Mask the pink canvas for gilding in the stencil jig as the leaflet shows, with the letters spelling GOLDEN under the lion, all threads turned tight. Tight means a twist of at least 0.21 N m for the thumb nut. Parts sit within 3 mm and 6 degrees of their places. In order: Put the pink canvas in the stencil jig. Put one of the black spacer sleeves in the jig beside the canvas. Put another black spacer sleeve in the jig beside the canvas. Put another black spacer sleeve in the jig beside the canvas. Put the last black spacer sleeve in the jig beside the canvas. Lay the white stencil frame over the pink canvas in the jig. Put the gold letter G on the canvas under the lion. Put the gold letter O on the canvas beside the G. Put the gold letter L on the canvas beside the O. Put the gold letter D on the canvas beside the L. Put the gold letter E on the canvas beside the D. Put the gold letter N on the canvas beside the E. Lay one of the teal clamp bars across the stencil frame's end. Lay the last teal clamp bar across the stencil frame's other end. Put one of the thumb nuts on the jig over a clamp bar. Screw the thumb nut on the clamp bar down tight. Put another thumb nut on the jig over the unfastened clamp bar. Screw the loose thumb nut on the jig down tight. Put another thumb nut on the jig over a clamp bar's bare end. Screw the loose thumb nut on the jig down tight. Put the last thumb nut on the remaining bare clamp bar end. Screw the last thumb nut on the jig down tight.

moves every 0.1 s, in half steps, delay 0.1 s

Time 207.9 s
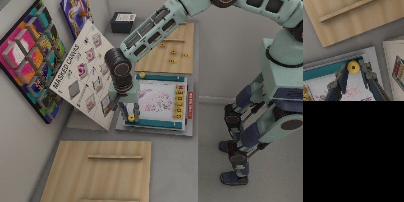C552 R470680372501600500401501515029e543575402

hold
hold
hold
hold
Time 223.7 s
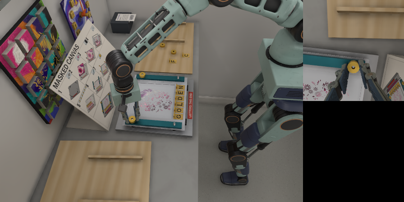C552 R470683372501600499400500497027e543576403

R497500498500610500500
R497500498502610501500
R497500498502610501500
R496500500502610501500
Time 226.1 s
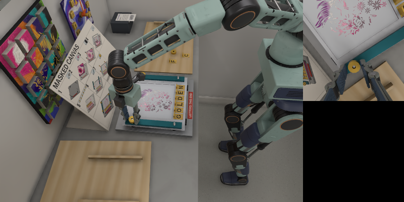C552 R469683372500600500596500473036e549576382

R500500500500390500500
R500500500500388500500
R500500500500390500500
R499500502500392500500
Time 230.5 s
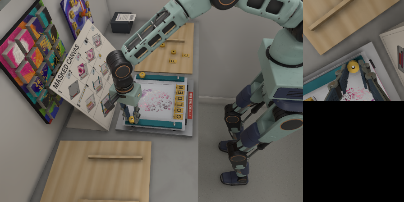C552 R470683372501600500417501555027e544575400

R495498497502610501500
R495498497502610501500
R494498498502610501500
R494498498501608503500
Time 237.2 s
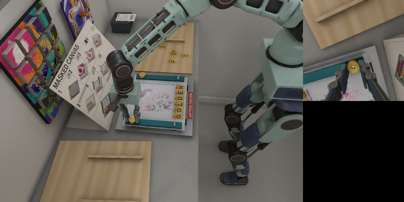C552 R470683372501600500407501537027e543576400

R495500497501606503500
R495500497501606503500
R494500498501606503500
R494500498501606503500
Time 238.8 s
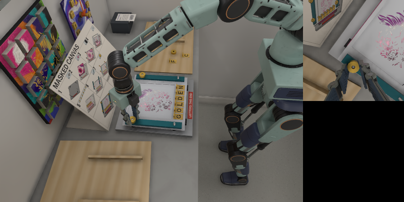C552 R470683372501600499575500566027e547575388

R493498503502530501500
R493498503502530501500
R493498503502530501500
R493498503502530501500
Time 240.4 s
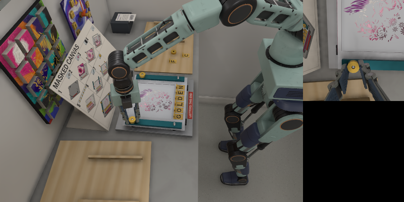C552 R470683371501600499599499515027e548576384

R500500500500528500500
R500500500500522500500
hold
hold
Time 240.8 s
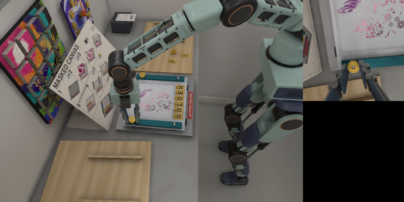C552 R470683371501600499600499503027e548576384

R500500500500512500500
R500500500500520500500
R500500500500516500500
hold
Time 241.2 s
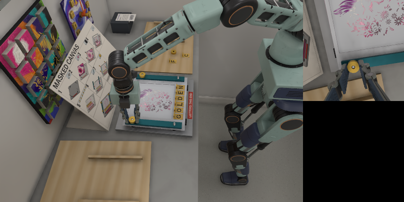C552 R470683371501600499600499495027e549576383

hold
R500500500501504498511
hold
R500500500500502500500
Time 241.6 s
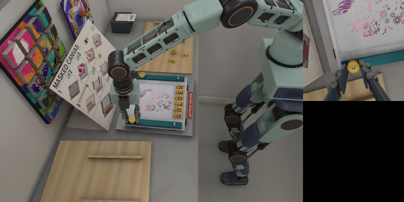C552 R470683371501600499600499493038e548577383

hold
R501496503
R502480511500496500500
R507464526500490500500
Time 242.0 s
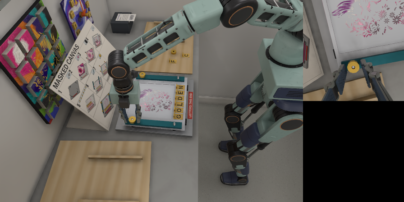C552 R470682372501600499600499494038e549575383

R517470558500480500500
R526490593500470500500
R528500608500464500500
R529500606500464500500
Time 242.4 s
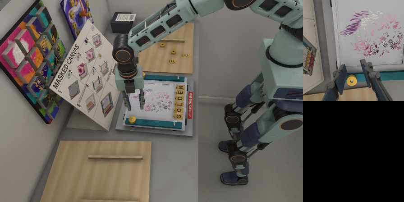C552 R475678390501600499599499515038e551565392

R529500606500464500500
R530500609500464500500
R530500609501464498500
R531498608501464498500
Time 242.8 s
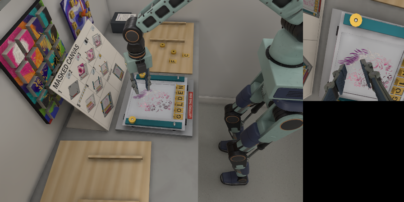C552 R482678413501600499591500541038e553558406

R529498606500464500500
R530500609500462500500
R528500608500462500500
R529500606501464498500
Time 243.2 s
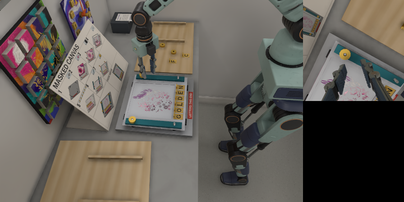C552 R488678437501600499577500564038e556555420

R529500606501464498500
R530500609500464500500
R528500608500464500500
R528500608502464501500
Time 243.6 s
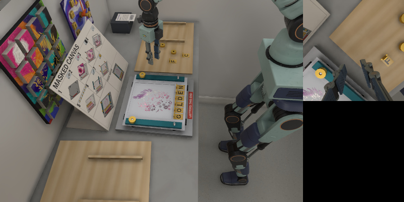C552 R495678460501600499557500582038e558554433

R528500608502464501500
R529498606500464500500
R529500606500464500500
R529502606500464500500
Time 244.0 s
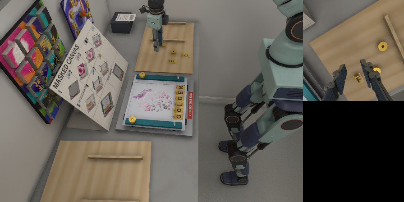C552 R501678483501600499532500595038e562556447

R527508600500466500500
R524516586500470500500
R513532554502482501500
R506542525502492501500
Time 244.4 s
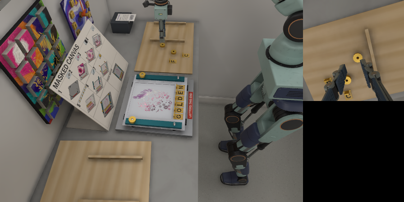C552 R506681501501600499512501599038e564561459

R501530506
hold
hold
hold
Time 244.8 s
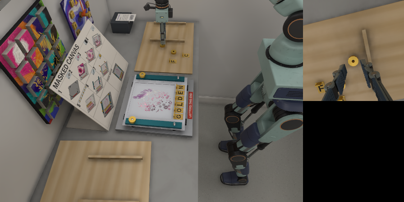C552 R507685502501600500511500599038e563563460

hold
hold
hold
R496518500500498500500
R492534502
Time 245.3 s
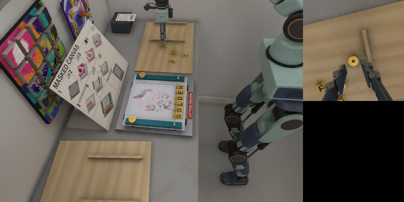C552 R506686502501600500510500599038e563564460

R493540503500498500500
R497532501
R501518498
R500506500500500500481
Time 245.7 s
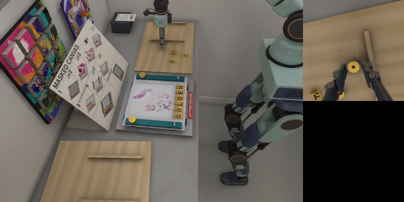C552 R505693502501600500509500600038e561568462

hold
hold
hold
hold
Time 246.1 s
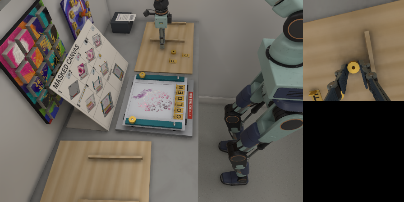C552 R505693503501600500509500600029e561569462

hold
R500496500
R500476500
R502450497500498500500
R505432482500490500500
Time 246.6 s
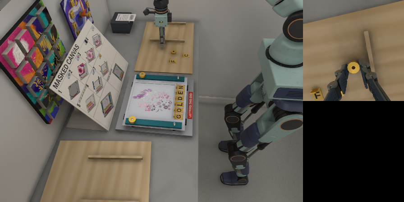C552 R506688502501600500509500600029e562565461

R508430462500478500500
R513450435500462500500
R520476413500448500500
R522494402498442499500
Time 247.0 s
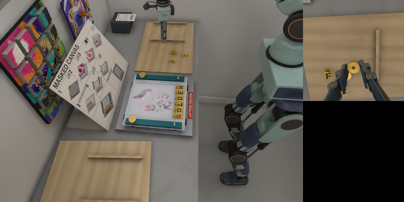C552 R508678489500600500482500598029e568553454

R521498400498442499500
R521500400498440499500
R522500402498440499500
R522500402498442499500
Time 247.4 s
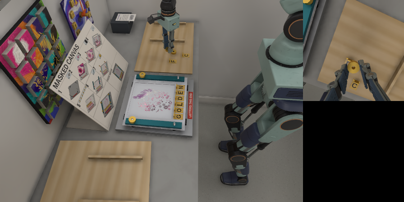C552 R513677468500600500441500580029e573546447

R523500401498442499500
R523500401500442500500
R521500400500440500500
R521500404498442499500
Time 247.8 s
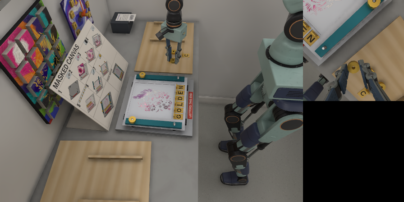C552 R518677446500600500412500547029e576541440

R520500409498446499500
R516504430498458499500
R511508453498472499500
R505508477498486499500
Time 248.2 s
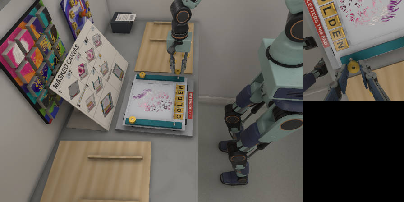C552 R521678430500600500401500516029e576540436

R503504492
hold
hold
hold
hold
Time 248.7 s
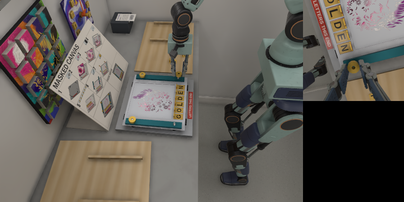C552 R521679429501600500401501514029e576540436

hold
R497500501
R497504501
R498508499
R498508499
R500508500
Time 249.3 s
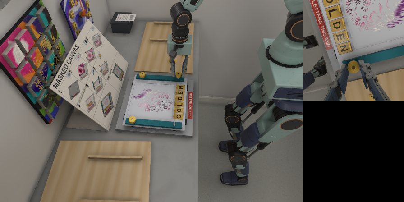C552 R521680429501600500401501514029e574541436

R500508500
R500498500
hold
hold
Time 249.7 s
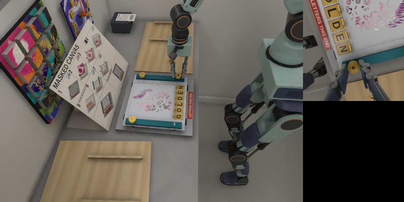C552 R521680429501600500401501514029e574541436

hold
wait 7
R499500502
R499502502
R500504500
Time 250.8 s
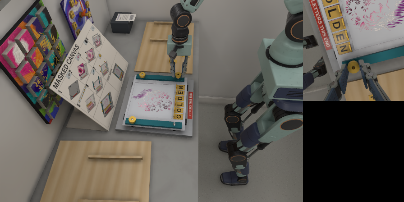C552 R521680429501600500401501514029e574541436

R500506500
R500508500
R500510500
R500508500
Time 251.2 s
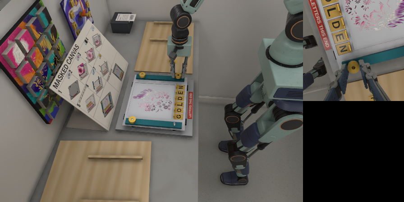C552 R521682429500600500401500514029e573542436

R500500500
hold
hold
hold
hold
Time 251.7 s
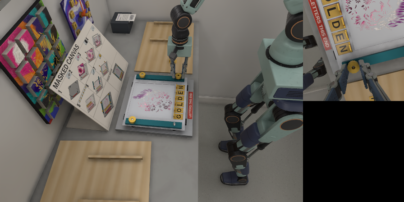C552 R521682429500600500401500514029e573542436

hold
R498500499500544500500
R498500499500588500500
R498500499501606498500
R498500499501608498500
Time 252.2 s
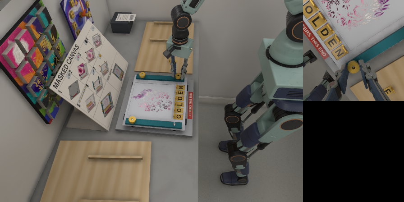C552 R521682429501600499422501562029e573541431

R498500499500606500500
R498500499500608500500
R500500500500608500500
R500500500503608499500
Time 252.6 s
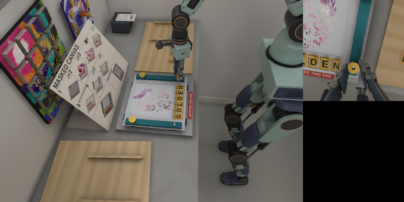C552 R521682429500600499490501600027e572540424

R500500500501608498500
R501500498500606500492
R501498498500606500500
R501498498501606498500
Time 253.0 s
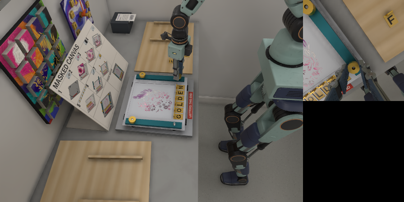C552 R521682429500600499565500576027e571541417

R501498498501608498500
R499498497501608498500
R499498497501608498500
R499498497500606500500
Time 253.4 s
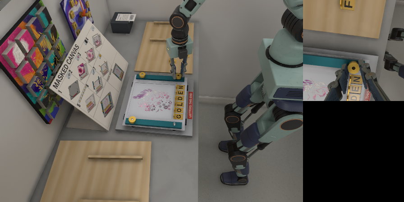C552 R521682429501600500600499505027e570542409

R499498497500606500500
R498498496501606498500
R498498496501608498500
R498498496500600500510
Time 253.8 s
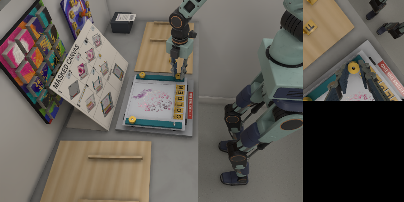C552 R521682429501600500573499431027e569544401

R497498498500564500509
hold
hold
R502502501500492500500
